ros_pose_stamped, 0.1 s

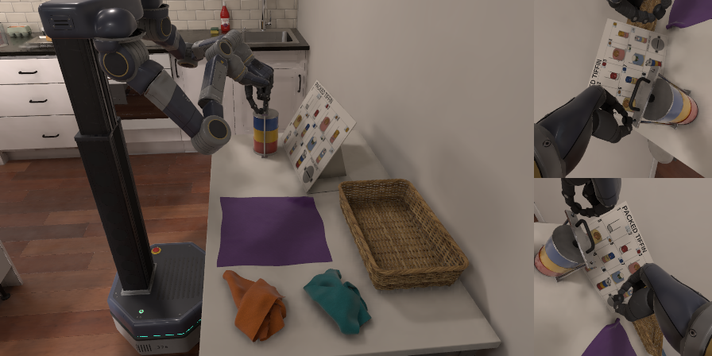R 456 -6 1093, 18 -25 -95, 91 41 7, 7, tips 15 30 124, 17 58 126, 7 45 62, -10 43 56, -22 42 51. L 487 203 1069, 23 21 -95, -77 63 -5, 6, tips 15 -30 124, 16 -58 126, 7 -45 63, -10 -43 56, -22 -42 51. Base. Camera 381 -1214 1604, 7 83 -55, 100 -8 0
right_pose: {position: {x: 0.4565, y: -0.0064, z: 1.0928}, orientation: {x: 0.540, y: 0.827, z: -0.057, w: 0.148}}
right_gripper: {position: 0.0066}
right_thumb: {thumb_x: 0.0153, thumb_y: 0.0301, thumb_z: 0.1241}
right_index: {index_x: 0.0165, index_y: 0.0582, index_z: 0.1257}
right_middle: {middle_x: 0.0067, middle_y: 0.0452, middle_z: 0.0622}
right_ring: {ring_x: -0.0098, ring_y: 0.0430, ring_z: 0.0556}
right_little: {little_x: -0.0219, little_y: 0.0422, little_z: 0.0510}
left_pose: {position: {x: 0.4868, y: 0.2030, z: 1.0686}, orientation: {x: -0.426, y: 0.891, z: 0.043, w: 0.151}}
left_gripper: {position: 0.0059}
left_thumb: {thumb_x: 0.0151, thumb_y: -0.0304, thumb_z: 0.1243}
left_index: {index_x: 0.0164, index_y: -0.0581, index_z: 0.1258}
left_middle: {middle_x: 0.0066, middle_y: -0.0447, middle_z: 0.0627}
left_ring: {ring_x: -0.0101, ring_y: -0.0432, ring_z: 0.0556}
left_little: {little_x: -0.0221, little_y: -0.0423, little_z: 0.0506}
base: {forward: 0.0000, left: 0.0000, turn_left: 0.000}

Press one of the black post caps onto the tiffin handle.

right_pose: {position: {x: 0.4565, y: -0.0063, z: 1.0928}, orientation: {x: 0.540, y: 0.827, z: -0.057, w: 0.148}}
right_gripper: {position: 0.0000}
right_thumb: {thumb_x: 0.0160, thumb_y: 0.0394, thumb_z: 0.1222}
right_index: {index_x: 0.0169, index_y: 0.0496, index_z: 0.1234}
right_middle: {middle_x: 0.0066, middle_y: 0.0452, middle_z: 0.0622}
right_ring: {ring_x: -0.0100, ring_y: 0.0434, ring_z: 0.0560}
right_little: {little_x: -0.0215, little_y: 0.0422, little_z: 0.0511}
left_pose: {position: {x: 0.4880, y: 0.2028, z: 1.0667}, orientation: {x: -0.426, y: 0.891, z: 0.043, w: 0.151}}
left_gripper: {position: 0.0000}
left_thumb: {thumb_x: 0.0168, thumb_y: -0.0426, thumb_z: 0.1211}
left_index: {index_x: 0.0180, index_y: -0.0457, index_z: 0.1217}
left_middle: {middle_x: 0.0066, middle_y: -0.0447, middle_z: 0.0631}
left_ring: {ring_x: -0.0102, ring_y: -0.0434, ring_z: 0.0554}
left_little: {little_x: -0.0217, little_y: -0.0423, little_z: 0.0507}
base: {forward: 0.0000, left: 0.0001, turn_left: 0.000}
